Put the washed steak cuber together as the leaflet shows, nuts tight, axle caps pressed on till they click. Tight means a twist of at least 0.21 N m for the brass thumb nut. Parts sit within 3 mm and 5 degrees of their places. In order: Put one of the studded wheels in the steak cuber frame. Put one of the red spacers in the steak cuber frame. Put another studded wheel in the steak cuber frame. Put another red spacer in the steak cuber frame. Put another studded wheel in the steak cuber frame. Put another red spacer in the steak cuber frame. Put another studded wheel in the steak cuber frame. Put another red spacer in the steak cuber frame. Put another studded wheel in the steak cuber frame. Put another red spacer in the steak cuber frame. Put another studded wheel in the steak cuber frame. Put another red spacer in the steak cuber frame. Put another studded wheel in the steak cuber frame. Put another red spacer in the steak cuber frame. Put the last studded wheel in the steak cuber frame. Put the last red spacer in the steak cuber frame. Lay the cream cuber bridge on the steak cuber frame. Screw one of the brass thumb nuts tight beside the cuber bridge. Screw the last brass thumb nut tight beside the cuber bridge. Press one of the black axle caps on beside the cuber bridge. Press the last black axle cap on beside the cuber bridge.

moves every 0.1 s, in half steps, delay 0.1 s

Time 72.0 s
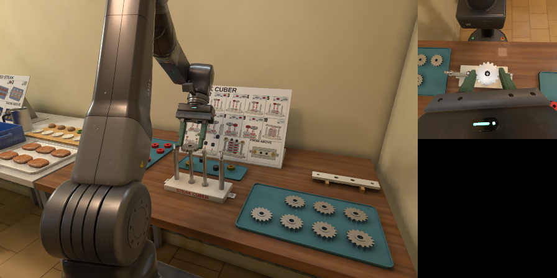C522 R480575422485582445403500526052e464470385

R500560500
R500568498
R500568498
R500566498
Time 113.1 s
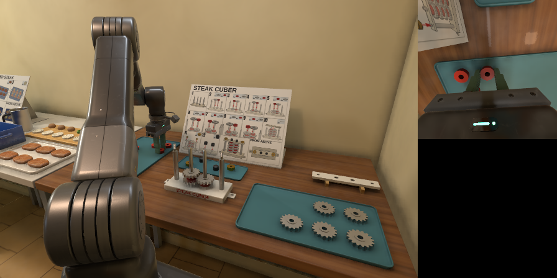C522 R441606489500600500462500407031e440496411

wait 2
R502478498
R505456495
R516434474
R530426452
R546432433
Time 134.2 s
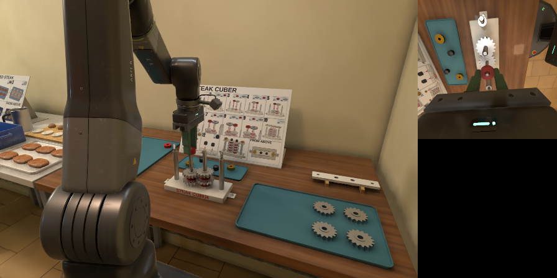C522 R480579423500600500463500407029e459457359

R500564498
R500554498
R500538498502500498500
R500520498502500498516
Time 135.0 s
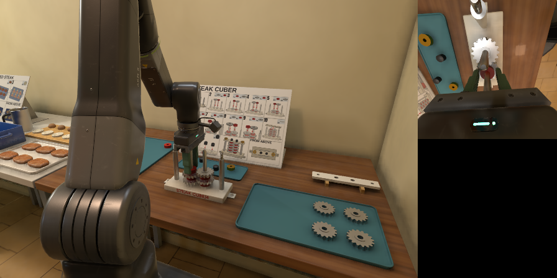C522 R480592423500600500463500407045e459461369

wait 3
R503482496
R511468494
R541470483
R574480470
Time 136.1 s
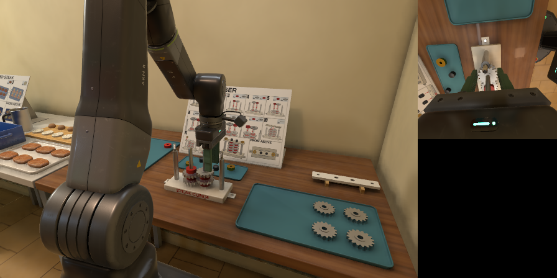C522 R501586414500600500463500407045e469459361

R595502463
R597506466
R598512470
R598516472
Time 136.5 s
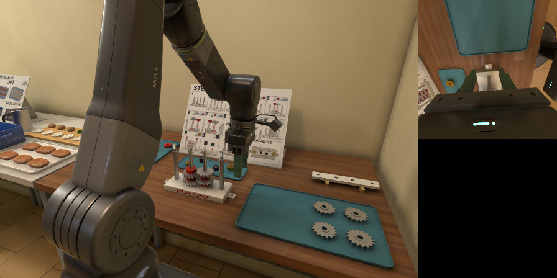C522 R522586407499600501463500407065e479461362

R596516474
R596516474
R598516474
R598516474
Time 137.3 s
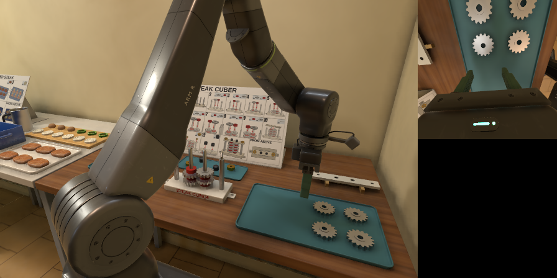C522 R565594396499600501463500407065e506473366

R540534489
R519524493
R507510497
hold
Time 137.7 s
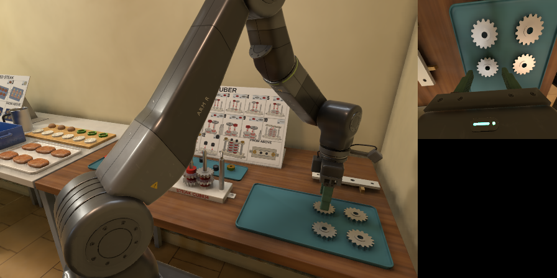C522 R573601393499600500463500407065e512478368

R498498500
hold
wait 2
R496498501
hold
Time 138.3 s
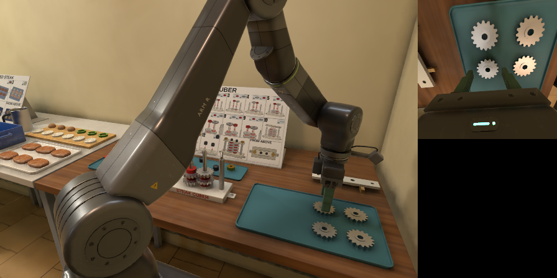C522 R573601394500600500463500407065e512478368

R496496501
hold
hold
hold
R498512498
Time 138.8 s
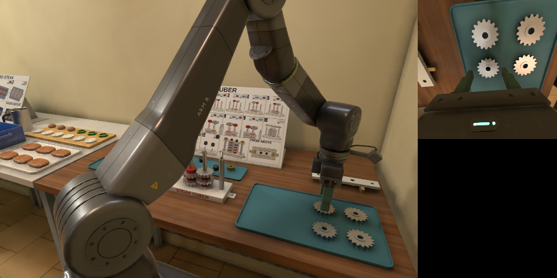C522 R573601394500600500463500407065e512477368

R498524498
R496526497
R496520497
R498510498
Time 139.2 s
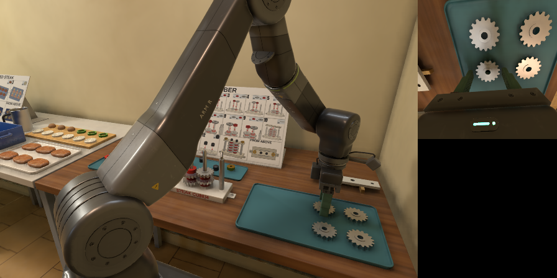C522 R573606394500600500463500407065e514480369

hold
R498500500
R496500499500500500477
hold
hold
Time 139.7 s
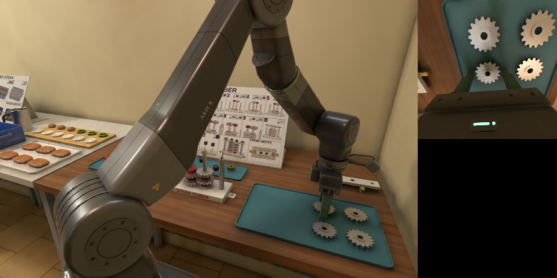C522 R573607394500600500463500407065e514480370

hold
hold
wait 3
R498478500
R494456501
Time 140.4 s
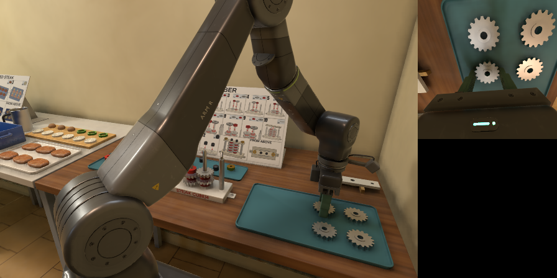C522 R573607393500600500463500407053e514480369

R472432508
R449422514
R428428520
R412444526
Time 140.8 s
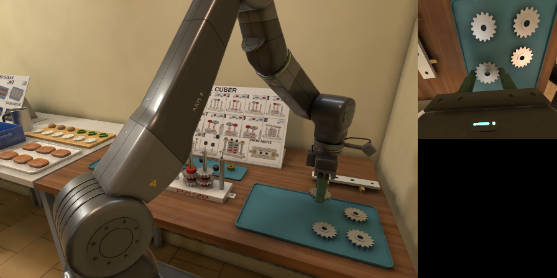C522 R565592396500600501463501407053e502470365

R404450530
R402450530
R404450528
R404452526
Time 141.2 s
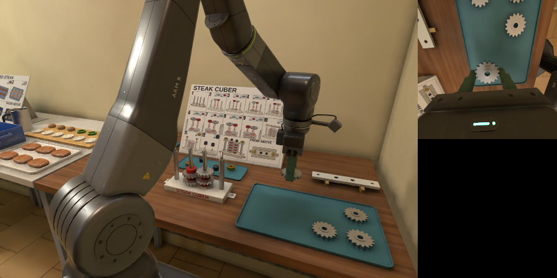C522 R545582402500600500463500407053e485462361

R404452528
R404452528
R402458530
R400464530
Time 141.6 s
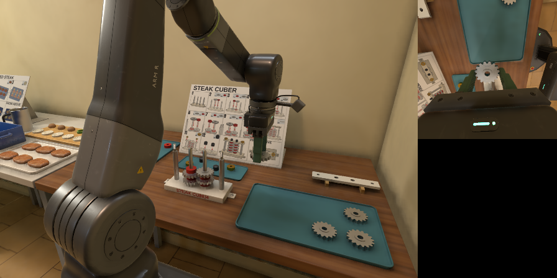C522 R524571409500600500463500407053e472457354

R399472532
R397482531
R395492533
R395498533
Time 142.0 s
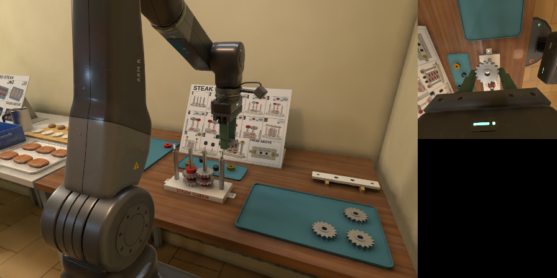C522 R502566416501600500463500407053e463455350

R402506530
R412514526
R440518518
R468518511
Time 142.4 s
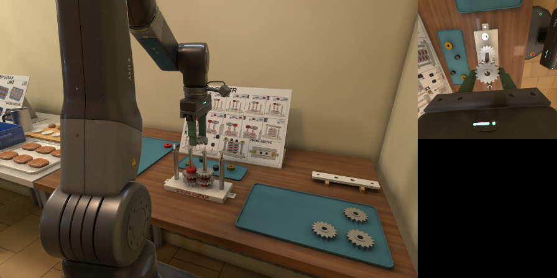C522 R482568422501600500463500407053e458455351

R487512504
R496504501500500500500
hold
hold
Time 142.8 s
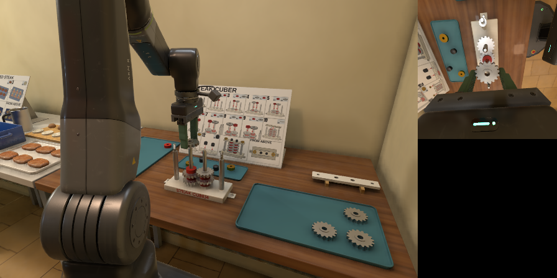C522 R479570423500600500463500407053e458455353

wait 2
R502500498
hold
R502500498
hold
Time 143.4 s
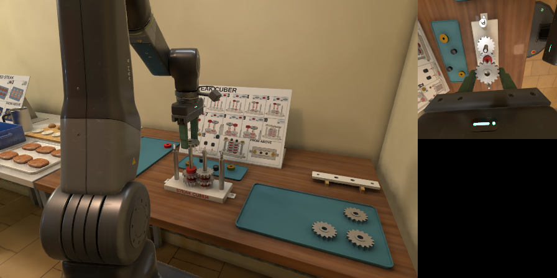C522 R480571423500600500463500407053e458455353

hold
R498510498
R498520498
R498532500
R500540500
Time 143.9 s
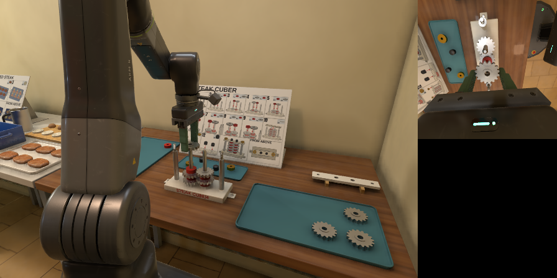C522 R480575423500600500463500407053e458456356

R500556498
R500566498
R500556498
R500538498500502500510
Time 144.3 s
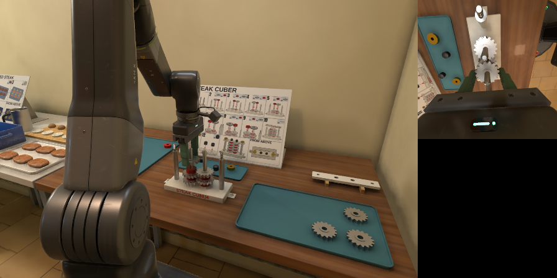C522 R480588423500600500463500407053e459459365

R500518498
hold
hold
hold
hold
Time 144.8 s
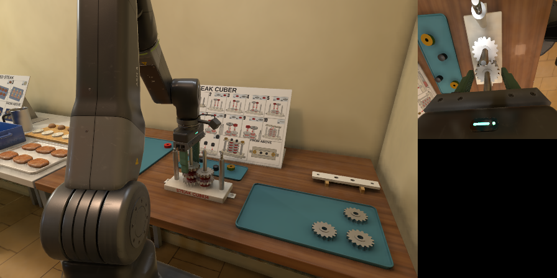C522 R480590423500600500462500407063e459460367

R494480501
R483464505
R450468518
R418482531
R400492542
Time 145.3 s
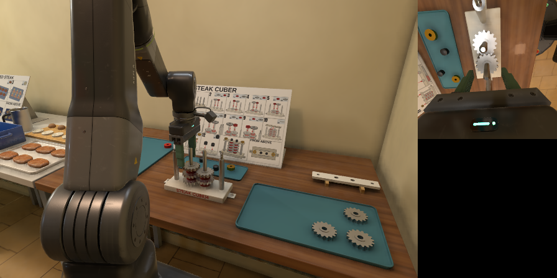C522 R472584426500600500462500407063e455459364

R399498546500500500483
R408504555
R414510567
R419516574
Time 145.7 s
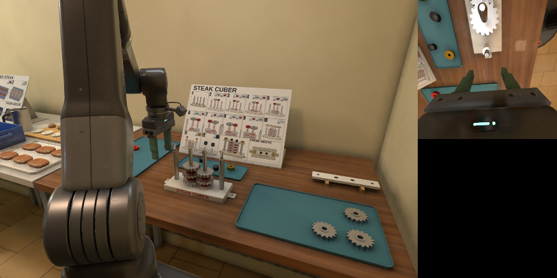C522 R451584438501600500462500407057e446463372

R420518576
R422516576
R424516576
R424516576
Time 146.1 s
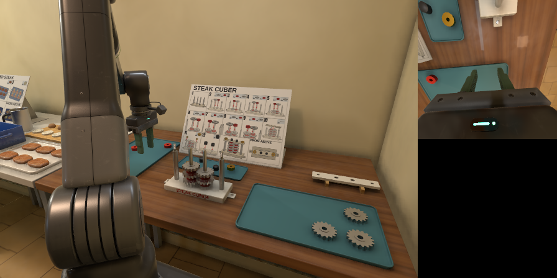C522 R434588455501600499462500407046e437472385

R424518576
R425516575
R425518573
R430526567
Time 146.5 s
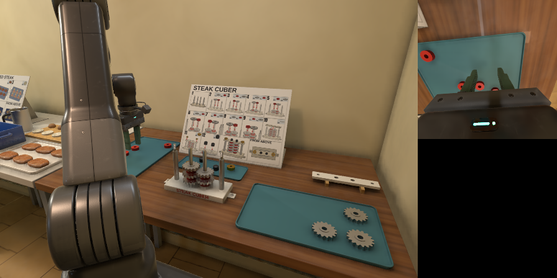C522 R417592472501600499462500407046e427484397

R442536557
R463534536
R481526519
R493512505
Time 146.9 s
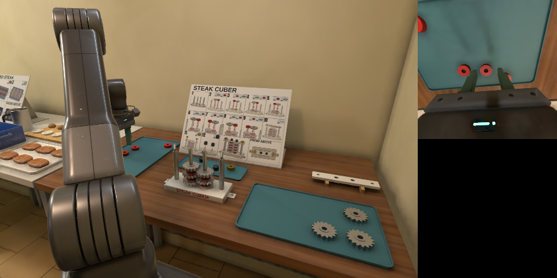C522 R406600483501600499462500407046e422495405

R498502500
hold
R502498498
hold
hold
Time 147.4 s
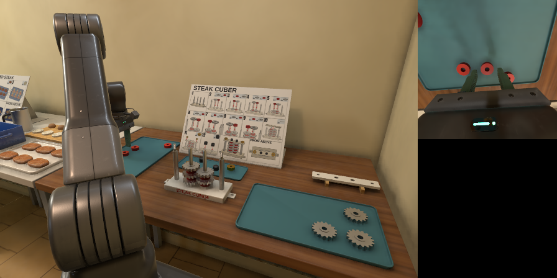C522 R405601483500600500462500407046e421495405

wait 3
R503508496
R503520496500498502500
R502526498
R502522498
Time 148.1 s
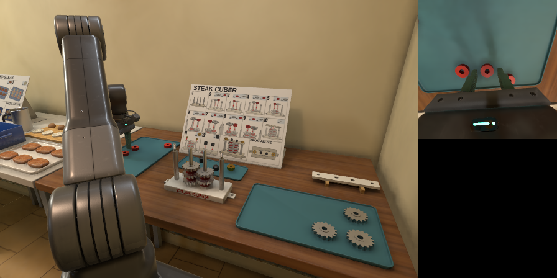C522 R406605483500600499463499407046e421497406

R500510498
hold
R500498498
R502498498500500500474
hold
